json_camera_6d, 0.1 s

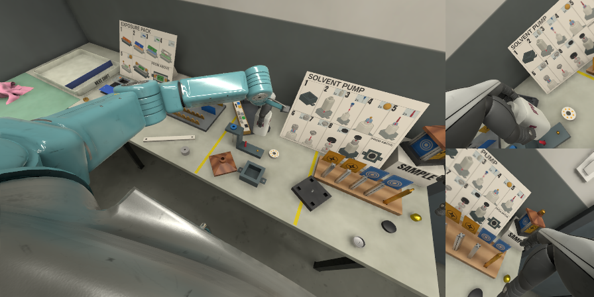R 603 127 495, 0 59 81, 63 -63 46, 96, tips 15 -12 123, 21 106 124, 4 106 125. L 149 -112 659, 2 61 79, -43 72 -55, 50, tips 15 -13 125, 21 -78 126, 4 -78 126. Base. Camera 678, 0 -59 -81
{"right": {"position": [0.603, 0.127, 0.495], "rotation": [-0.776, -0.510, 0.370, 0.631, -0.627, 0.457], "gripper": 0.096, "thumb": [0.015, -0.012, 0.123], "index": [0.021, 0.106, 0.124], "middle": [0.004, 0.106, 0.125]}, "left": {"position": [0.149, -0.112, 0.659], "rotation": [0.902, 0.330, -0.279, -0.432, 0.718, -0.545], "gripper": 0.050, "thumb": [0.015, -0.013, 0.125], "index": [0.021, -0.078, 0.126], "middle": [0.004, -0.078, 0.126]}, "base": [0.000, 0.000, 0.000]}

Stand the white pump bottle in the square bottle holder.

{"right": {"position": [0.603, 0.128, 0.495], "rotation": [-0.776, -0.510, 0.371, 0.631, -0.627, 0.457], "gripper": 0.096, "thumb": [0.015, -0.012, 0.123], "index": [0.021, 0.106, 0.124], "middle": [0.004, 0.106, 0.125]}, "left": {"position": [0.136, -0.062, 0.642], "rotation": [0.891, 0.324, -0.318, -0.452, 0.691, -0.565], "gripper": 0.035, "thumb": [0.015, -0.018, 0.124], "index": [0.021, -0.074, 0.125], "middle": [0.004, -0.077, 0.125]}, "base": [0.000, 0.000, 0.000]}
